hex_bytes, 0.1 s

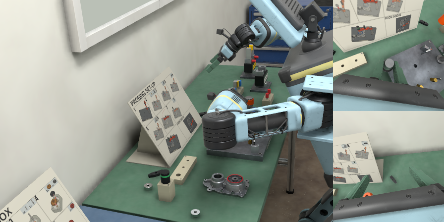R 153 651 1921, -71 68 17, 23 0 97, 110. L 120 783 1535, -33 77 55, 85 0 52, 26. Base. Camera 902, -3 41 91, 100 8 0

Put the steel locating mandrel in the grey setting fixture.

80080080080080080000083B8ED8347708018ABDEF800800800
